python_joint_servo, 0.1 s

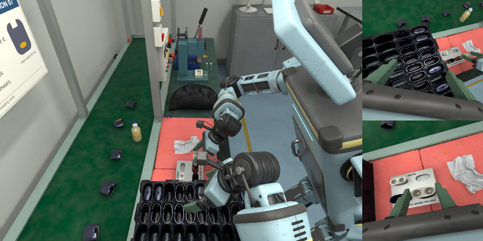R joints 80 37 -80 127 27 -93 -97, 464 -126 114, 58 -1 -81, -1 -100 0, 55. L joints 87 52 -43 133 72 -93 -141, 458 190 318, 50 -29 -82, -50 -87 0, 110. Torso joints 438. Base. Camera 482 557 864, 5 -77 -64, -100 -5 -2
right.servo_j([1.402, 0.645, -1.403, 2.214, 0.476, -1.631, -1.685])
right.gripper.move(0.055)
left.servo_j([1.526, 0.907, -0.754, 2.323, 1.253, -1.624, -2.458])
left.gripper.move(0.110)
torso.move(0.438)
base.move(0.000, 0.000, 0.000)

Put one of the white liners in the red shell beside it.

right.servo_j([1.385, 0.645, -1.417, 2.198, 0.451, -1.610, -1.682])
right.gripper.move(0.052)
